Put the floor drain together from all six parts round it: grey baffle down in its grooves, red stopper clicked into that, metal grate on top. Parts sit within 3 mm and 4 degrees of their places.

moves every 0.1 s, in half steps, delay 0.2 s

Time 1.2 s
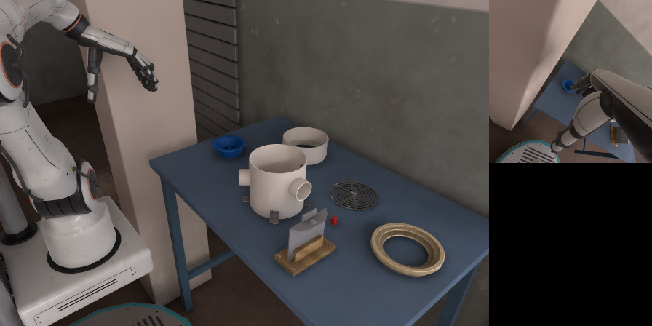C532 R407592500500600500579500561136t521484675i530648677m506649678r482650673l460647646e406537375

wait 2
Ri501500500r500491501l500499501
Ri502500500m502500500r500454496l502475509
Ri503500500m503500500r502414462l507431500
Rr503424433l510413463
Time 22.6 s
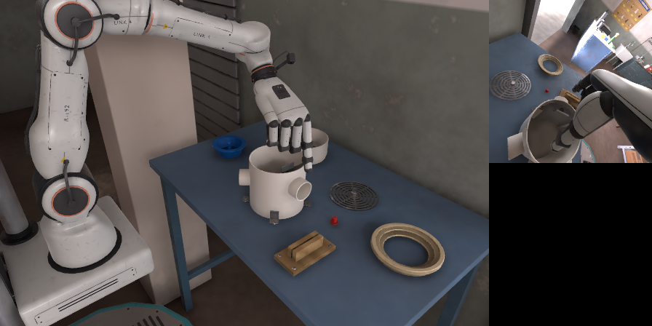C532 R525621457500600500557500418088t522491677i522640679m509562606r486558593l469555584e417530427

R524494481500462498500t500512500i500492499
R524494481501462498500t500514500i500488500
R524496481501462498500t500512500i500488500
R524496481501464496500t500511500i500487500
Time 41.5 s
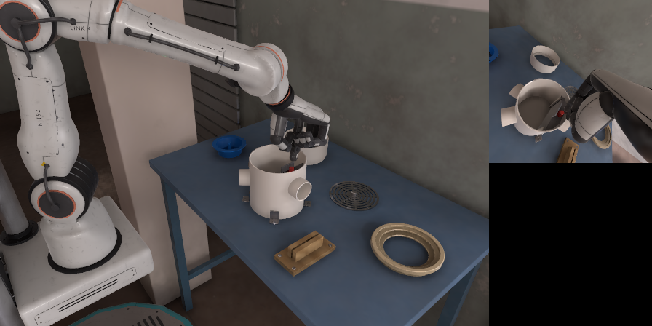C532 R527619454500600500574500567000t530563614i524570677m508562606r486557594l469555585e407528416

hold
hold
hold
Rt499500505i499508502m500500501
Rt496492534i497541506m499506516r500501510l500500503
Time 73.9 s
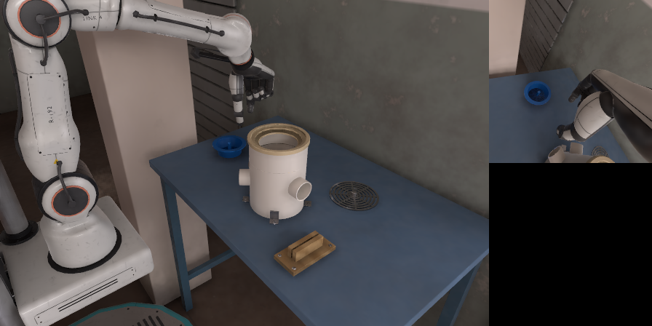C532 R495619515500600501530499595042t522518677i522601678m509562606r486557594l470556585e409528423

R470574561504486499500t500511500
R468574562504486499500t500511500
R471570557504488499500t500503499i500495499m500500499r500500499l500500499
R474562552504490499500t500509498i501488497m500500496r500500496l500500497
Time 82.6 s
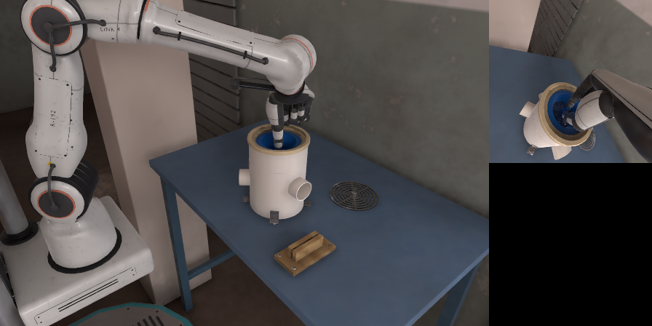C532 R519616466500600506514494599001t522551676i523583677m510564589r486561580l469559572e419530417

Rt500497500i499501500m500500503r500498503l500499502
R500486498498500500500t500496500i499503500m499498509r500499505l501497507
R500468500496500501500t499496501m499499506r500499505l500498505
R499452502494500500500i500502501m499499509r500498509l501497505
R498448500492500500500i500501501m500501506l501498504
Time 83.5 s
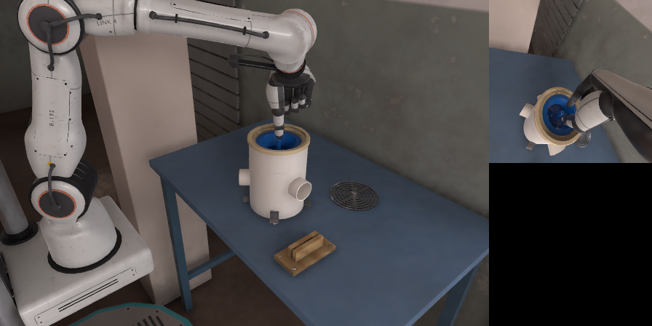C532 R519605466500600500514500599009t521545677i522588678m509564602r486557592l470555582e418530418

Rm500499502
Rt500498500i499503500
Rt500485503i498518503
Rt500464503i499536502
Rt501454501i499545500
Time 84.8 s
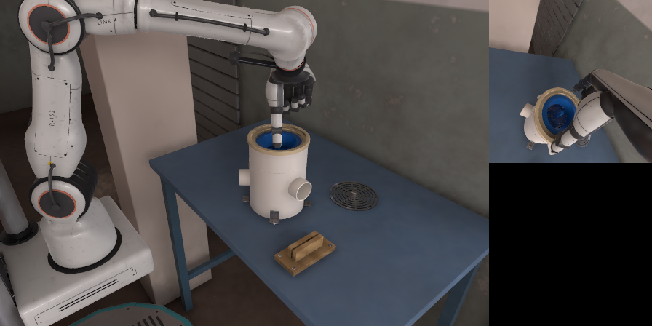C532 R519605466500600500514500599100t521484675i522649676m509562606r486557594l470555584e418530418

R571476504t500512501i500489501
R594490505t500511500i500490500
R605512506502500500500t500507500i499489500
R600532505i500487500
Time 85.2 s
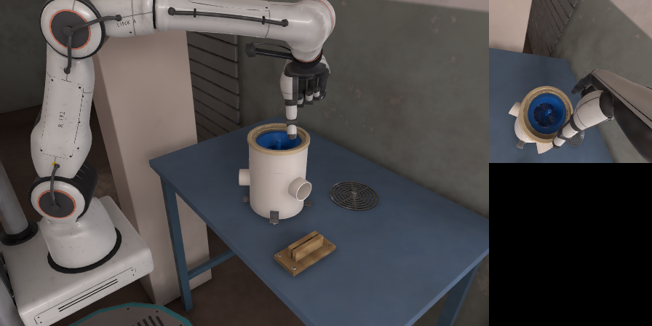C532 R533601467500600500514500599080t521497678i522635678m509562606r486557594l470555584e431534419

R590556506t500503498i500488500
R580574504501500498500t500508500i500489500
R567586503t500511500i500488496
R559592503503500495500t500512500i500488490
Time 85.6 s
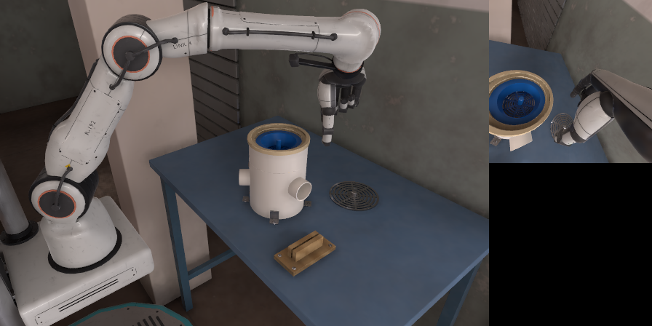C532 R553612468498600501513499599066t521504677i521620678m509562606r486557594l470555584e452546421

R555596504t500510500i501488483
R552596503t500509499i502489483
R552598503t500509493i502490489
R550598504t501511485i502490496
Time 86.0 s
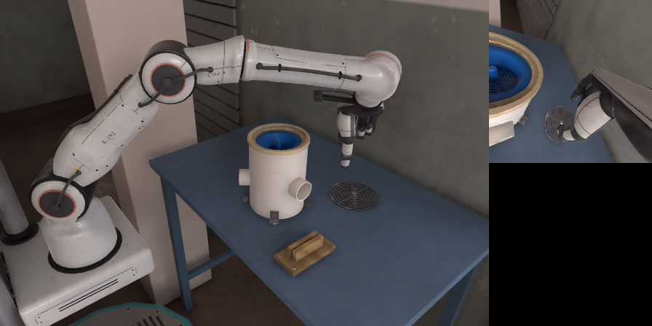C532 R566632469499600502513498599043t521517677i523602661m509562606r486557594l470555584e465558422

R548592502t501511481i501494499
R546586503503500497500t501511485i500496500
R535566501t502511492i500498500
R523544500501500496500t501509497
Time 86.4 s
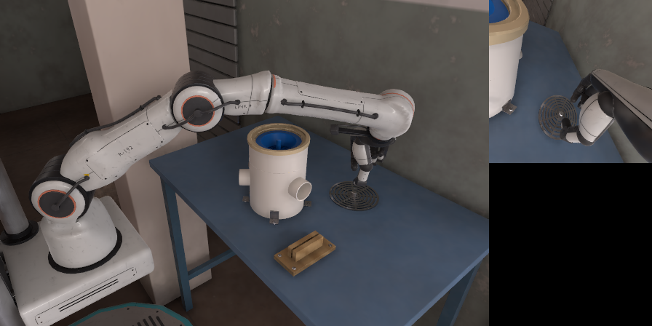C532 R577652470499600503513497599024t523532657i524593656m509562606r486557594l470555584e476575423

R511520501t500500502
R502506501t500497501i501496498m500500498r500500499l500500499
Rt500500499i500499500m499500500r500500501l500500501
Rt500504497i500498499r500499500
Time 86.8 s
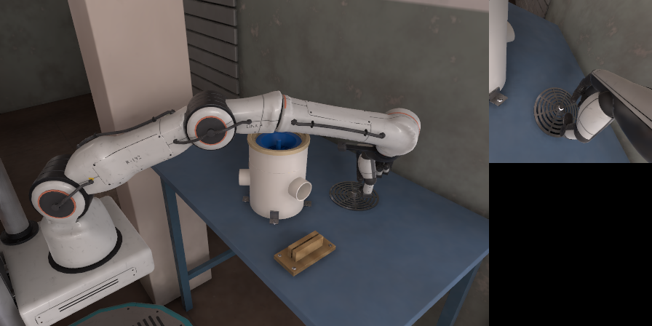C532 R580659470500600503513497599018t524537656i525591656m509562605r486557593l470555584e479581423

Rt501509497i501495499m500500497r500500497l500501498
Rt501503500i500501500m500500501r499500500l501500500
Rm500500501r500500501l500500501
Rt500498501i499504501
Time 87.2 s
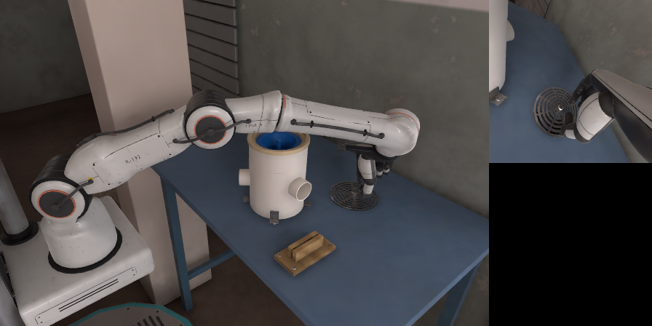C532 R580659470501600503513497599010t524543653i525588655m509562603r486557592l470556583e479581423

hold
hold
Rl501500500
hold
hold
R496496501
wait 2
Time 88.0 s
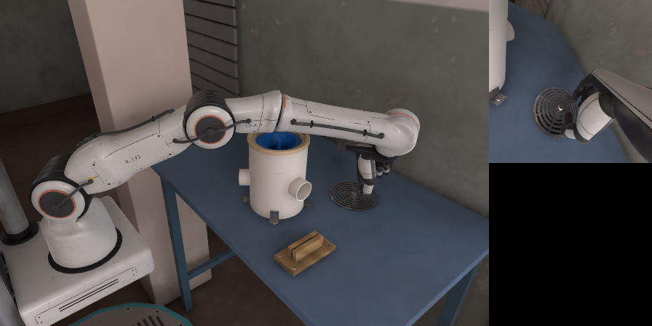C532 R580659470501600503513497599014t524541654i525592656m509562605r486557594l470555585e479580423

hold
R498500500
R494504501
R490506502
R490504502
R490504502
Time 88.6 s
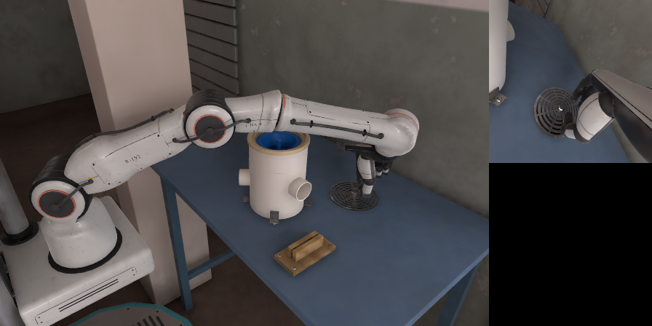C532 R579659471500600503513497599014t524541654i525592656m509562605r486557594l470555585e478579423

R490506502
R490508502
R490506502
R491504504
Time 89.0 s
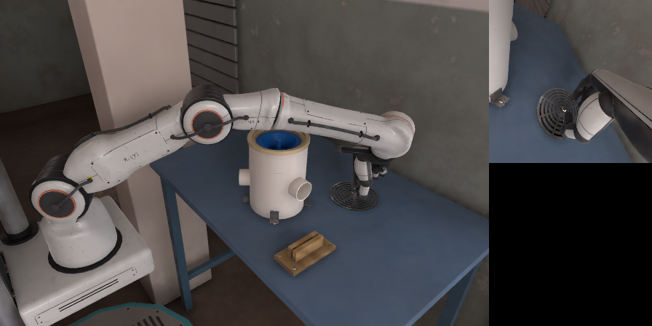C532 R578661471501600503513497599014t524541654i525592656m509562605r486557594l470555585e477578423

R493506504
R494508501
R494510501
R496508501
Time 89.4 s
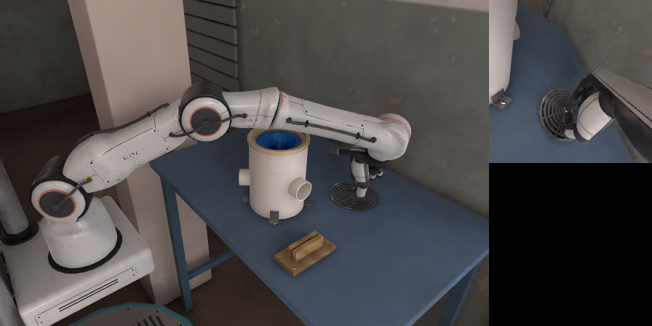C532 R576663472501600503513497599014t524541654i525592656m509562605r486557594l470555585e477577424

R496508501
R498508499
R498506499
R498504500
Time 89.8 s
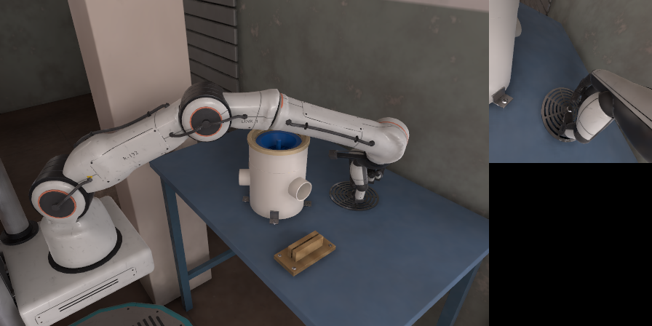C532 R576665472500600503513497599014t524541654i525592656m509562605r486557594l470555585e477577424

R498504500
R498504500
hold
hold
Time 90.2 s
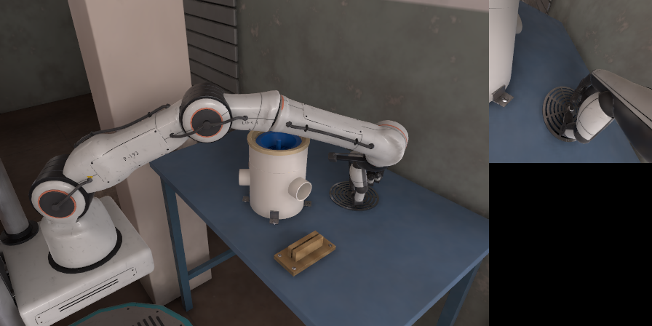C532 R576667472501600503513497599014t524541654i525592656m509562605r486557594l470555585e477577424

R498498500
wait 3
Rt500500501
Ri499500501
Rt500504500i500496500
Rt500505500i501495500
R498500499i501495500
R498500499t500503500i501495500
Ri500495500
Rt500502500i500495500
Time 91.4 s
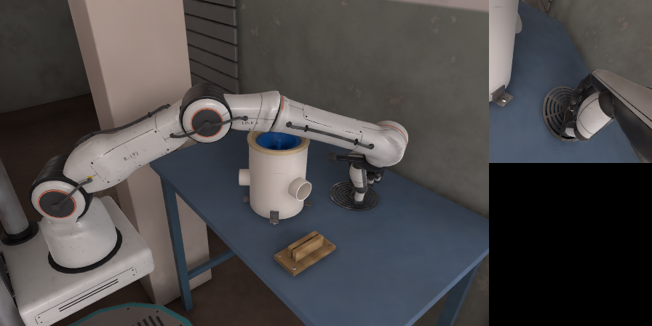C532 R576667472501600503513497599007t524546655i525587657m509561605r486557594l470555585e477577424

Rt500503500i500495500
Rt500504500i500495500
Rt500500499i500499500
Rt501503498i501497498m500500498r500500498l500500498
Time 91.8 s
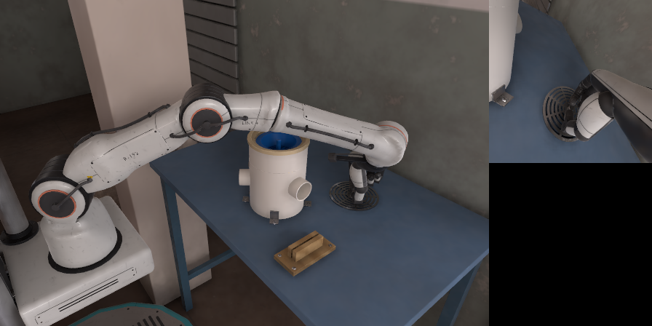C532 R576667472501600503513497599002t524548655i526582657m509561605r486557594l470555585e477577424

Rt501506496i501494496m500500495r500500496l501500496
Rt501508496i501492496r500500496
Rt501506498i501494498m500500495r500500496l501501496
Rt500503500i500497500m500500496r500500496l501501496
Rm500500496r500500496
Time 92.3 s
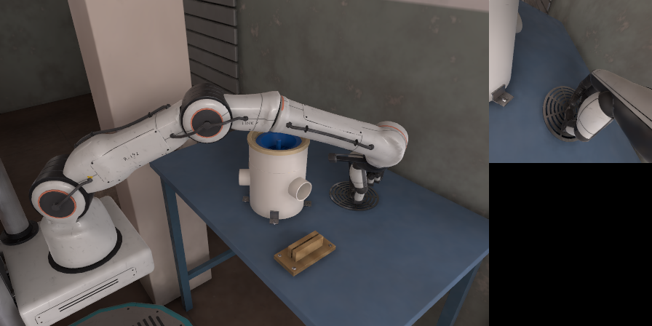C532 R576667472500600503513497599001t525549654i526581655m509562600r486557590l470556581e477577424

Rm500500496r500501496l500501497
Rt500504498i501496498m500500496r500501496l500501497
R498492500t500506497i501495497m500500496r499501496l500501497
R498476500t500507497i501494497m500501496r499501497l500501497
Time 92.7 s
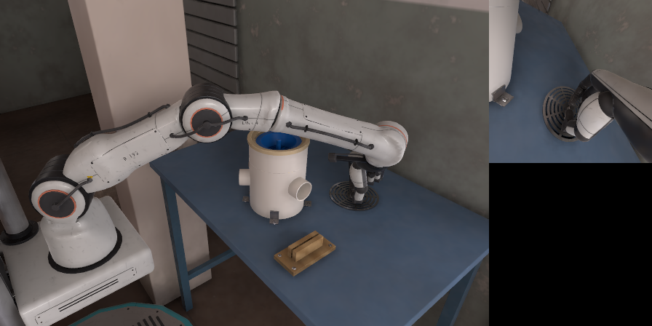C532 R576667472501600503513497599001t525549654i526581656m509562594r487557584l470557576e477577424

R496454501t500504498i500496498m500501497r499501497l500501497
R494430500t501504498i501496498m500502498r500502498l500501498
R491412498t501504499i501497499m500502498l500501499
R491400498t501505498i501496498m500501499r500502499
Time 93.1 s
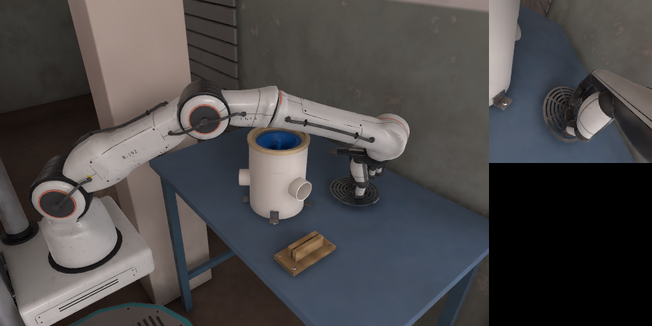C532 R576658472501600503513497599002t524549654i526581656m509563590r486558580l469559573e475574424

R487396499t501506498i501495498r499502499
R484396500t501507497i501494497
R479396499i501493497
R477398498t501508497i501492496
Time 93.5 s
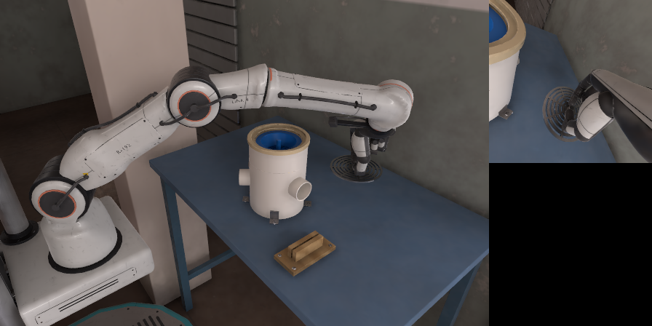C532 R573637472501600504513496599002t524549654i526581656m509564589r486561580l469559572e471566423

R472396497
R462402495t501509497i501491496
R447412495
R428428494
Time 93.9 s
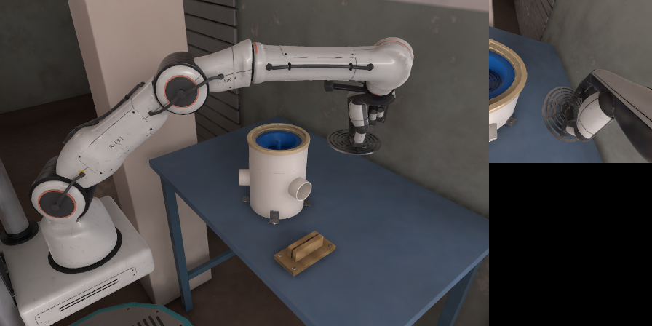C532 R568615471501600504513496599002t524549654i526581656m509564589r485561580l469559572e465558422

R411448492
R399472491
R396490490499500502500
R394502490
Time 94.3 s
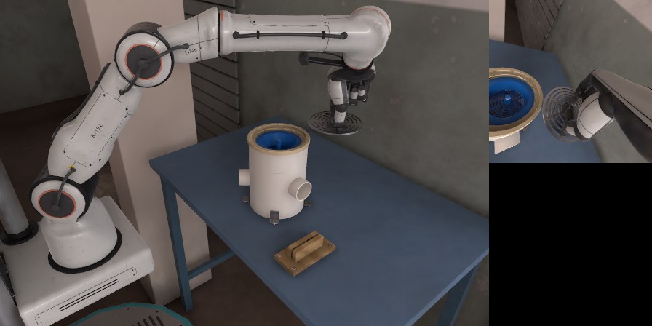C532 R550604469502600504513496599002t524549655i526581657m509564589r485561580l469559572e447542420

R397508492
R400514491
R415516491
R438516493
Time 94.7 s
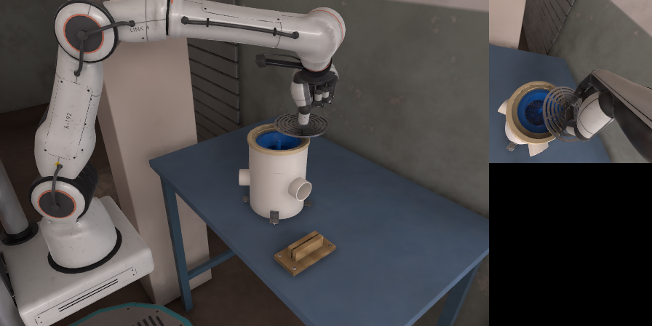C532 R529606467502600503514496599002t524549655i526581657m509564589r485561580l469559572e426532418

R462512497
R483506498
hold
hold
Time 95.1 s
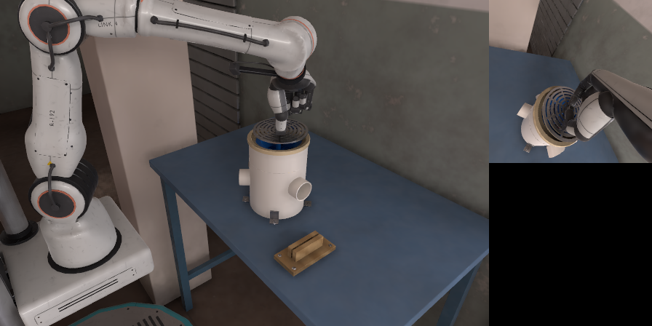C532 R519609466501600503514497599002t524549655i526581657m509564589r485561580l469559572e418530417

R498498500500500502500
R498498500
hold
hold
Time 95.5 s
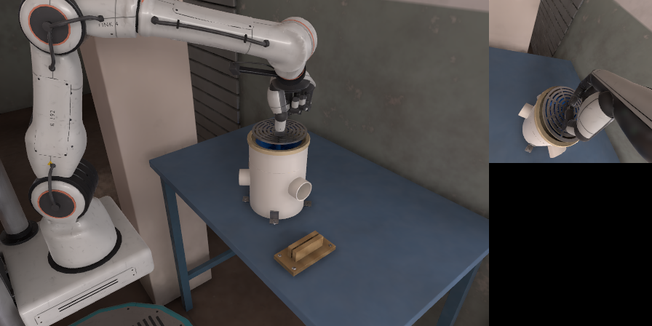C532 R519609466500600503514497599002t524549655i526581657m509564589r485561580l469559572e418530417

R496506501
R495512503
R495514503
R496512501
R498510499
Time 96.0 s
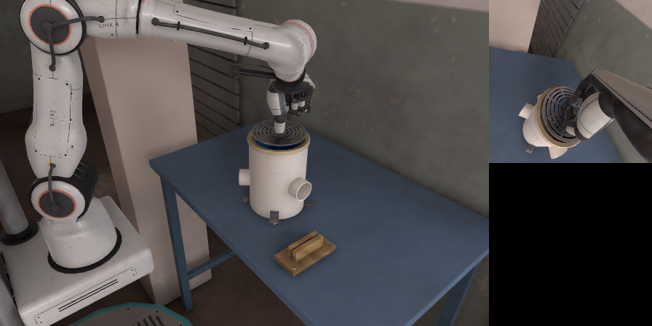C532 R519611467500600503513497599002t524549655i526581657m509564589r485561580l469559572e418530418

R498508499
R500508498
R500508500
R498506500
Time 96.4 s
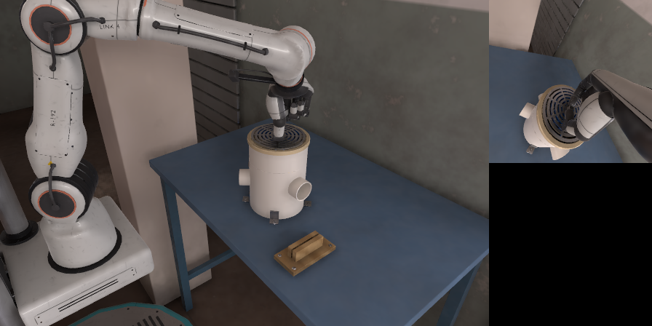C532 R519613467500600503513497599002t524549655i526580657m509564589r485561580l469559572e419530418

hold
hold
hold
hold
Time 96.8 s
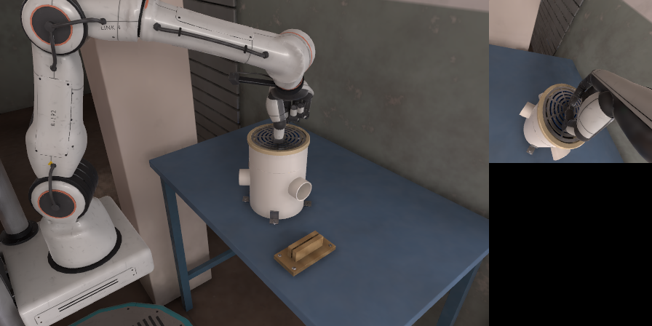C532 R519614467500600503514497599004t524548655i526581657m509564589r485561580l469559572e419530418

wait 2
Rt501505498i501496498
Rt501500500i500499500
Rt500499500i500501500
Rt500498500i500502500
Rt500498500i500502500
Rt500497500i500503500
Rt500493501i499509500m500498506r500500504l501497503
Rt500493501i498510500m500499508r500499506l500498504
Rt500494500i498508500m500500508r501495507l501497508
Rt500496500i499501500m500500509r500498508l501500505
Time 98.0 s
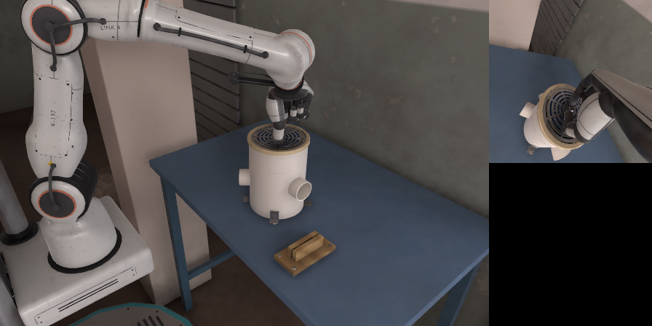C532 R519614467500600503514497599012t524543655i525590656m509562594r486560583l469557575e419530418

Ri500498500m500499507r500501505l501500503
Rt500501500m500499506r500500506l501499505
Rt500506499i500499499r500499503
Rt501509498i501496498m500500498r500499499l501500500
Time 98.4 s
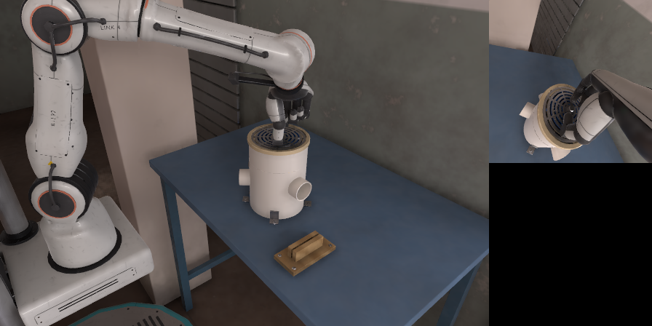C532 R519614467500600503514497599016t524539654i524591656m509562604r486558591l470556581e419530418

Rt501511497i501493497m500500495r500500496l501501496
Rt501508498r500500496
R500494498t499491502i499507502m500500503r500500503l500500503
R500476500t498480505i498514503m500500503r500500503l500500503
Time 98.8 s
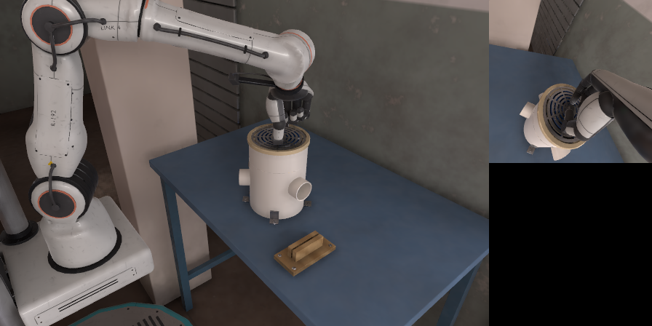C532 R519615467500600503514497599002t525550652i526585654m509561600r486557589l470556580e419530418

R498452500498500499500t497476508i497516507m500500503r500500503
R491430498t495483515i497517518m500501502r500500501l500499501
R482420492t498487518i498515520
R460434481498500500500t501492514
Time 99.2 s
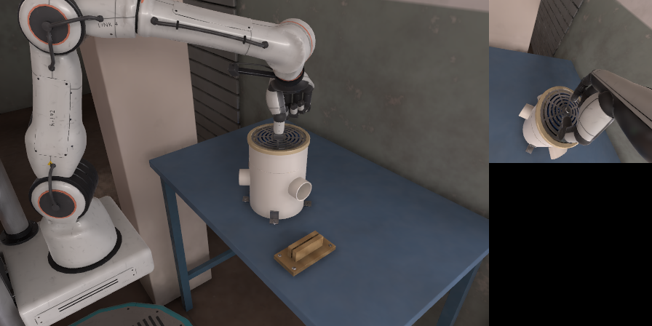C532 R518605467501600502513497599036t522526662i522604665m509562604r486557593l470556584e416529417

R438450475t502496507i500504505m500500501
R427468471498500500500i500501501
R431478472496500501500t501500500i500501500
R445486477t501499500
